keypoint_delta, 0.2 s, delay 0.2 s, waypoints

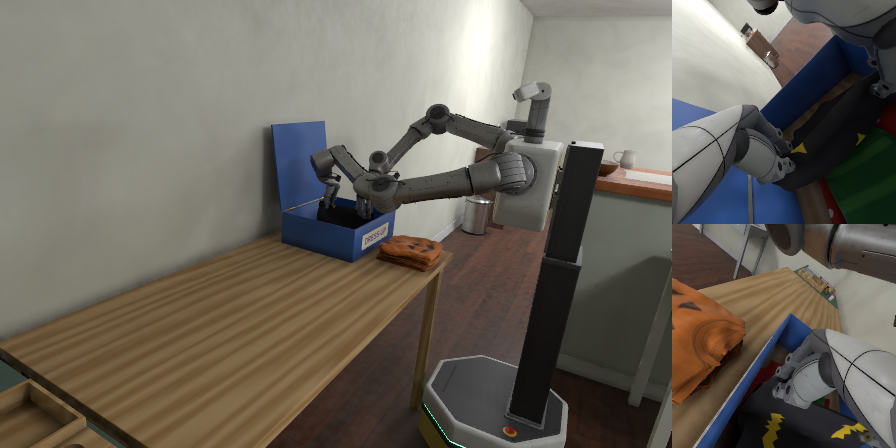R 164 516 1739, 1 100 0, -48 1 -87, 0, tips 16 38 135, 26 52 135, 9 54 136, -11 51 131. L 3 507 1827, -14 99 8, -49 0 -87, 0, tips 17 -40 134, 26 -55 136, 4 -56 135, -11 -52 132. Base. Camera 1426, 2 31 95, 100 -7 0

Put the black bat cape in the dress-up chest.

R486531475498500497498500497t507547475i492476487m496487493r500495498 L483530476505501497505501497t506457477i492526486m501512493r500500500 B500500500
